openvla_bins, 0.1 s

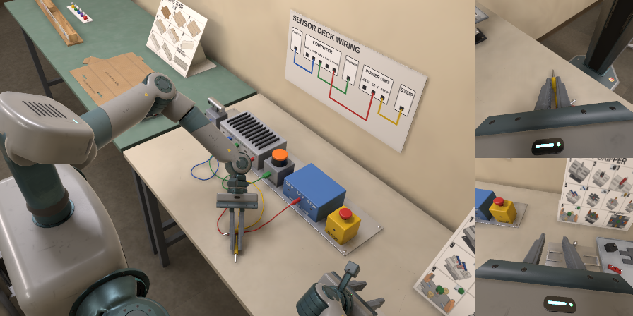R 325 334 1018, 63 16 76, 58 55 -60, 45. L -3 276 1298, -2 99 -12, -100 -2 2, 12. Base. Camera 1100, -1 -74 -68

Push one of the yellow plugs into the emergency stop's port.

128 128 128 128 128 128 89 128 128 128 128 128 128 0 128 128 128
